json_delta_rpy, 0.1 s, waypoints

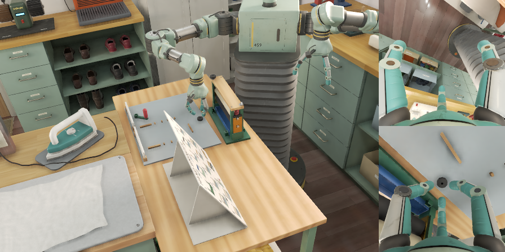R 441 -277 959, 0 1 -100, -63 -77 0, 37, tips 0 -27 146, 23 13 146, -23 13 146. L 400 210 1154, 0 0 -100, 0 -100 0, 142, tips 0 82 147, 71 -41 147, -71 -41 147. Base. Camera 1751 65 1875, -77 -23 -59, -23 97 -9

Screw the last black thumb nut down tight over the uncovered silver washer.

{"right": {"position": {"x": 0.2, "y": -0.6, "z": -31.4}, "rotation": {"roll": -0.6, "pitch": 0.1, "yaw": 0.1}, "thumb": {"thumb_x": 0.0, "thumb_y": 1.7, "thumb_z": 0.0}, "index": {"index_x": -0.3, "index_y": 0.0, "index_z": 0.1}, "middle": {"middle_x": 0.6, "middle_y": -0.2, "middle_z": -0.2}}, "left": {"position": {"x": 0.1, "y": 0.2, "z": -0.1}}, "base": {"forward": 0.1, "left": -0.2, "turn_left": 0.0}}
